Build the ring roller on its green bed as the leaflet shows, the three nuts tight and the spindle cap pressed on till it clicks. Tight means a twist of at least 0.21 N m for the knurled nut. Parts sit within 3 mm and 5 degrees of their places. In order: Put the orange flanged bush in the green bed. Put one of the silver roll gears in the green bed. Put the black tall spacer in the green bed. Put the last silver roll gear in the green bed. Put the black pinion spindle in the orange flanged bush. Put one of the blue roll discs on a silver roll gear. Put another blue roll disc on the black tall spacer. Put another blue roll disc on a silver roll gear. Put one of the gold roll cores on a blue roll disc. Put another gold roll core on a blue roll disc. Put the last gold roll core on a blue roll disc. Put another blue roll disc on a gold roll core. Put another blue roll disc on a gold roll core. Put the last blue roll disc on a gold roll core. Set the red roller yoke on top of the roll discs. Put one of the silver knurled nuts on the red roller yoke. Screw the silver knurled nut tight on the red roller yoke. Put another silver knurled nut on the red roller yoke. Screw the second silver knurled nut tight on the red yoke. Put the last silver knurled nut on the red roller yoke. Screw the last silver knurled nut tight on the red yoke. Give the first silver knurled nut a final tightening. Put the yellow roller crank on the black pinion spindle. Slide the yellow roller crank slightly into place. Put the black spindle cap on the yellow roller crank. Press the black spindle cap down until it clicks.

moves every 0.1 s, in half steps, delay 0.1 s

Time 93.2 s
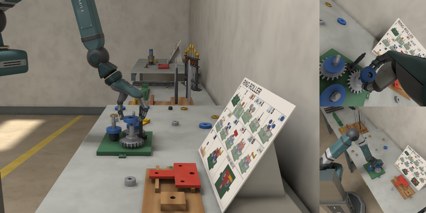C514 R476576539499600501599502485049t515511624i524575626m506575625e419440543

R500546500
R500544500
R498534501
R498522501
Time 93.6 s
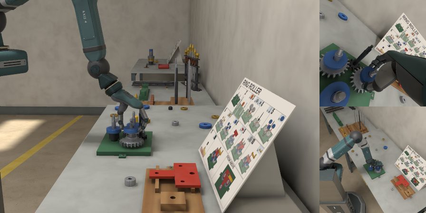C514 R476585539499600501599502485049t515511624i524576626m506576625e424448542

R498510501
hold
hold
hold
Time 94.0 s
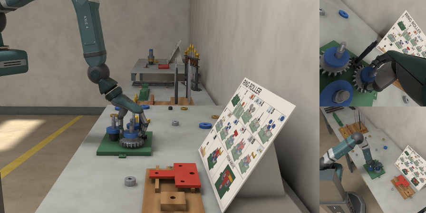C514 R476589539499600501599501485049t515511624i524576626m506576625e426450542

R500500500t500509499i500495499m500495499
Rt500499500i500499500m500499500
Rt500498500i500502500m500502500
Rt500496500i500505500m500504500
Rt500491500i500514500m500513500
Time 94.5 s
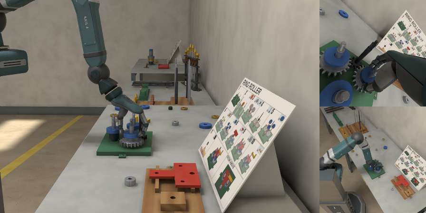C514 R476589539499600501599501485053t515509624i524577626m506577626e426450542

R500498500t500492500i500512500
Rt500498500i500507500m500508500
Rt500502500
R498486501t500503500
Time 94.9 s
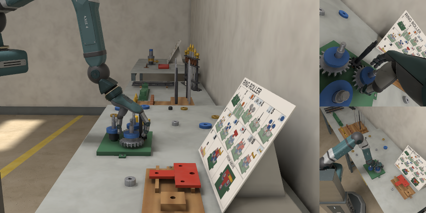C514 R476588539499600501599501485071t515503624i524589626m506589626e426450542

R500462500
R500436500
R498414501
R495404512500498500500
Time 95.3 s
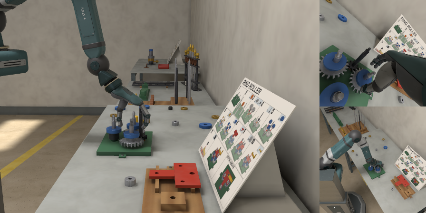C514 R476579539499600501599501485069t515505624i524589626m506589626e422444542

R491402533500494500500
R485416557500488500500
R478438580500482500500
R475470596500476500500
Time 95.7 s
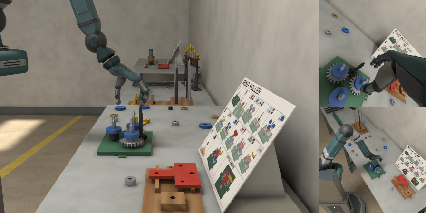C514 R474561547500600501600501491069t515505624i524589626m506589626e410429547

R473504604500474500500
R473526608500474500500
R471536609501474502500
R471536609500474500500
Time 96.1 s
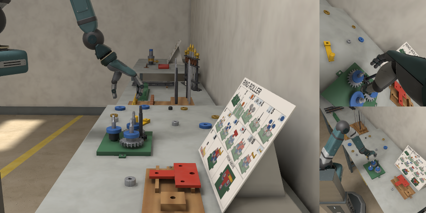C514 R468562567500600501600500509069t515505624i524589626m506589626e407427556

R471536609500472500500
R470536608500474500500
R470538608500474500500
R470536608502474499500
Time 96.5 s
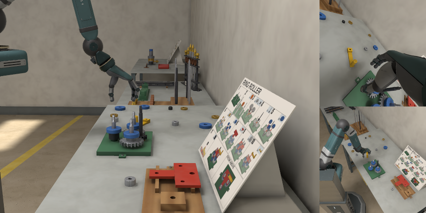C514 R463569588499600500596501528069t515505624i524589626m506589626e410432567

R470536610502474499500
R469536609500474500500
R470536608500474500500
R470536608500474500500
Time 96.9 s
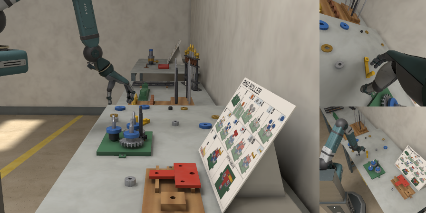C514 R457577610499600500589501545069t515505624i524589626m506589626e412438581

R469536609502476499500
R469534609502476499500
R469534606502478499500
R471534601500478500500
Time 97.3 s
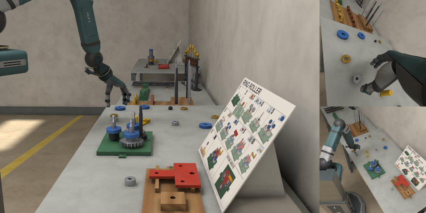C514 R451584631500600500580500560069t515505624i524589626m506589626e410446594

R472532591500482500500
R477526579502484499500
R481520562502488499500
R488512542502492499500
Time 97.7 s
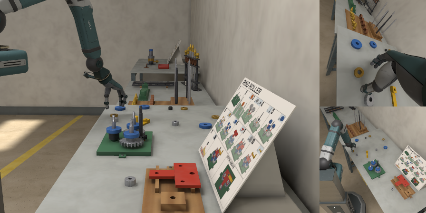C514 R446590649500600500571500570069t515505624i524589626m506589626e408454604

R493506520
hold
hold
hold
R501516502t500505500i500491500m500495500
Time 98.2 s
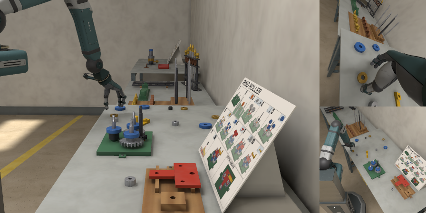C514 R445592652500600500570500572069t515505624i524589626m506589626e406456607

R502532503
R502540503m500495500
R501540502t500504500m500495500
R500532500t500504500m500495500
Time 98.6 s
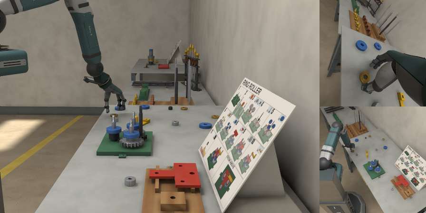C514 R445597653500600500570500572058t515509624i524580626m506584626e408461609

R500524500t500504500
Rt500503500i499497499m500498499
Rt500509499i499495499m500496499
Rt500501500i500500499m500501500
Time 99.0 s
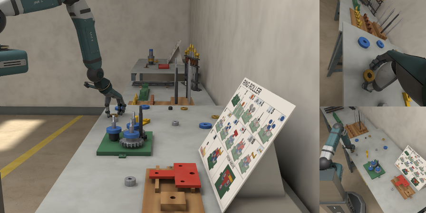C514 R446602653500600500570499572051t515513624i524579626m506579625e409466610

Ri500502500m500501500
Rt500503500i500496500m500496500
Rt500504500i500496500m500495500
Ri500496500
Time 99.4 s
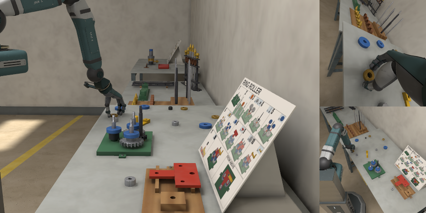C514 R446602653500600500570500572044t515517624i524576625m506577625e409466610

Rt500504500i500496500m500495500
Rt500504500m500495500
Rt500504500i500496500
Rt500504500i500496500m500495500
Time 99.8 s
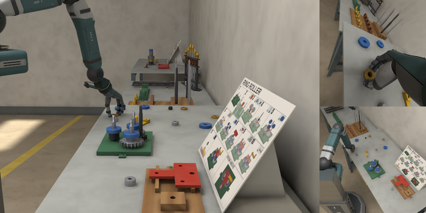C514 R445602653500600500570500572034t515521624i524571625m506570625e409466610

Rt500499500m500500501
Rt500501500i500501500m500499500
Rt500506499i500499500m500498499
Rt501511498i500498499m500497498
Rt501512498i500496499m500496498
R500498500i499495499m500495498
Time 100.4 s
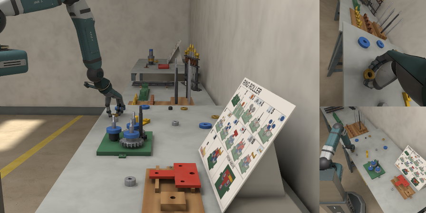C514 R445602653500600500570500572032t515522624i524570625m506569625e409466610

R501476495
R503454485500502500500m500494499
R505440458500508500500
R510442429500512500500
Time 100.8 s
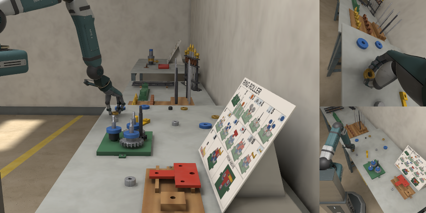C514 R446597652500600500570500571031t515523624i524570625m506569625e408461608

R514454409500518500500
R514466397498520501500
R515470391498522501500
R516470389498522501500
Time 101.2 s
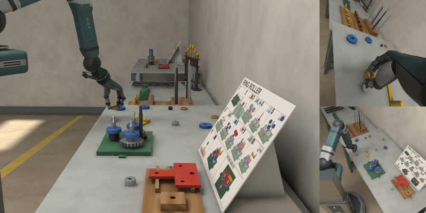C514 R448588635500600501578500563031t516523624i523570625m506569625e410450599

R516470389500524500500
R518470388500524500500
R518470388498526501500
R518470388498526501500
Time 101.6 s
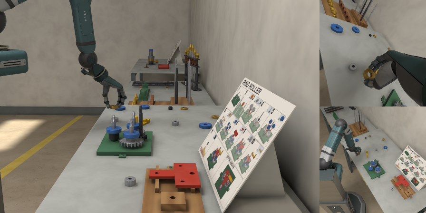C514 R451581613500600501587500549031t516523624i523570625m506569625e412443586

R517470386500528500500
R517472386499528498500
R517472386498528501500
R517470386498528501500
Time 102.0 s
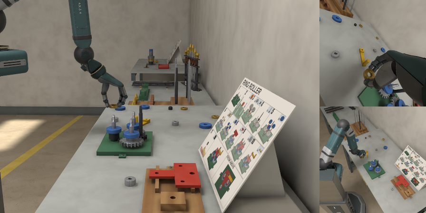C514 R454575591500600501595499531031t516523624i523570625m506569625e413436573

R517470386500530500500
R515472387500530500500
R514478394498528501500
R514488406498524501500
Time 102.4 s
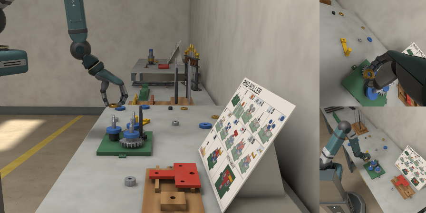C514 R457569566500600501600500508031t516523624i523570625m506569625e410430556

R510506427497518499500
R507520449499512498500
R504520472
hold
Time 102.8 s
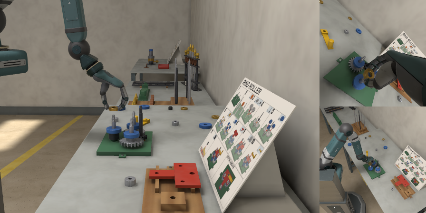C514 R459570554500600500600500497031t516523624i523570625m506569625e412431551

R500500496
R499498498500500500500
R499500498
R499510498499500498500
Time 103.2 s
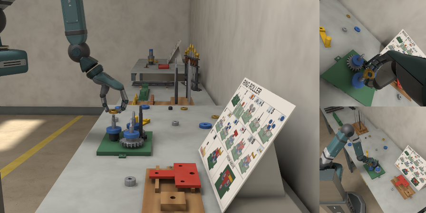C514 R459571552500600500600500497031t516523624i523570625m506569625e413432550

R496520498498500497500
R497530499498500497500
R498532501
R500528500
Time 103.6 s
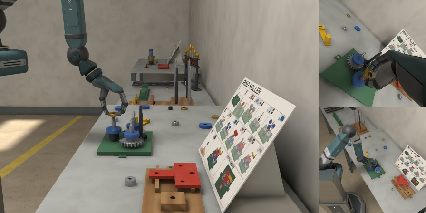C514 R458575552502600500600498497031t516523624i523570625m506569625e416435550

R500520500500500500500
R500516500
R498516501
R500520500t499510498m500494498
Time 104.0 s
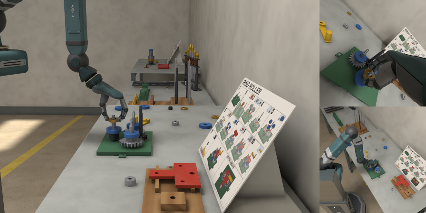C514 R458580552502600499600498497031t516523624i523570625m506569625e420440549

R500524500
R500522500
R500520500
hold
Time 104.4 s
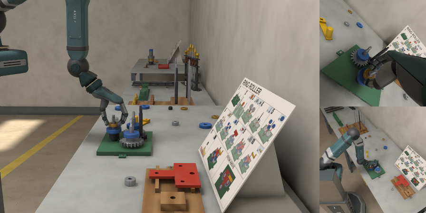C514 R458584552502600499600498497031t515523624i523569625m507569625e423444549

R500504500
hold
hold
Rt500505499i500498500m500497499
Rt501500500i500500501m500499500
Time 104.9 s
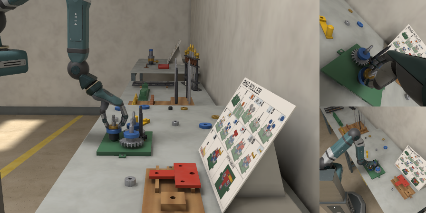C514 R458586552502600499600498497031t514523624i523569625m507569625e424446549

Rt500498500i500502500m500502500
Rt500496500i500504500m500504500
Rt500492500i500509500m500510500
Ri500508500
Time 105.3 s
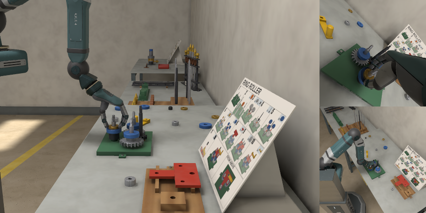C514 R458586552502600499600498497037t515520624i524572625m507572626e424446549

Rt500496500
hold
hold
hold
R500486500
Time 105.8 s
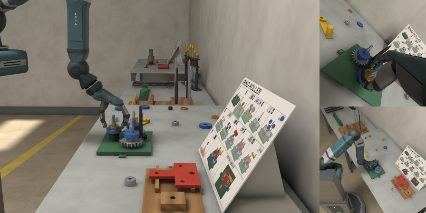C514 R458586552502600499600498497050t515514624i524579625m507580626e424446549

R500460500
R502432503
R507412508500498500500
R528420521500494500500
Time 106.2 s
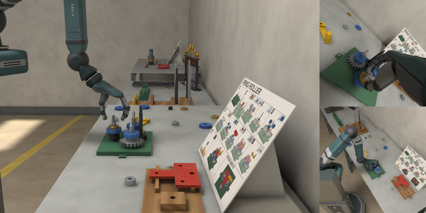C514 R459576552502600500600498497050t515514624i524579625m507580626e419439550

R558444543501488502500
R582474561499486503500
R593494571501484502500
R590514570501486502500
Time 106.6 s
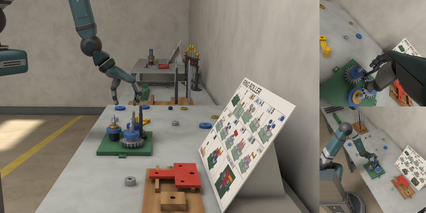C514 R471566561501600500600499505050t515514624i524579625m507580626e411431554

R583532567501488502500
R569554555501490502500
R552572541
R532574527502496499500
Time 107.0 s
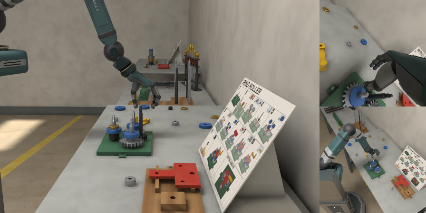C514 R488576574499600500599501513050t515514624i524579625m507580626e422444561

R521562520
R512542512
R505520504
hold
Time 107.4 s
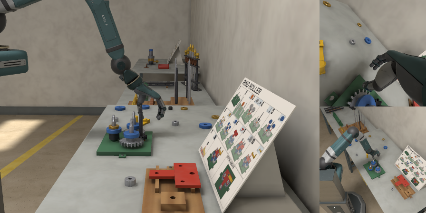C514 R491585577500600500599500515050t515514624i524579625m507580626e427452563

R500498500
hold
B503500499
B512500497
B524500493
